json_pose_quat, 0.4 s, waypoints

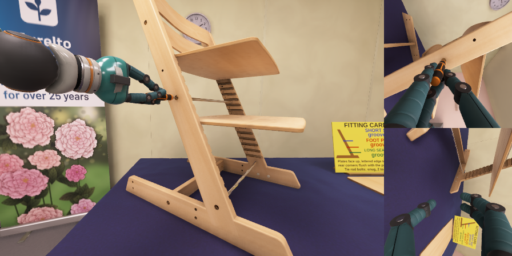R 484 -388 223, 83 25 -49, 47 15 87, 46, tips 0 -32 145, 12 31 147, -12 32 146. L 600 138 412, 87 -49 -5, 0 -10 99, 0, tips 0 -3 151, 12 -29 158, -12 -5 154. Base. Head 5 7. Camera 199 9 364, 99 9 -13, 9 -100 0
{"right": {"position": [0.484, -0.388, 0.223], "rotation": [0.302, 0.511, 0.697, 0.403], "gripper": 0.046, "thumb": [0.000, -0.032, 0.145], "index": [0.012, 0.031, 0.147], "middle": [-0.012, 0.032, 0.146]}, "left": {"position": [0.600, 0.138, 0.412], "rotation": [0.580, 0.641, 0.337, 0.373], "gripper": 0.000, "thumb": [0.000, -0.003, 0.151], "index": [0.012, -0.029, 0.158], "middle": [-0.012, -0.005, 0.154]}, "base": [0.000, 0.000, 0.000], "head": [0.094, 0.127]}

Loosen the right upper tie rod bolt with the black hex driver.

{"right": {"position": [0.485, -0.388, 0.221], "rotation": [0.301, 0.512, 0.697, 0.403], "middle": [-0.012, 0.031, 0.146]}, "left": {"position": [0.605, 0.139, 0.412], "rotation": [0.593, 0.629, 0.354, 0.357], "thumb": [0.000, -0.039, 0.126], "index": [0.012, 0.030, 0.137], "middle": [-0.012, 0.005, 0.150]}, "base": [0.000, 0.000, 0.001], "head": [0.092, 0.127]}
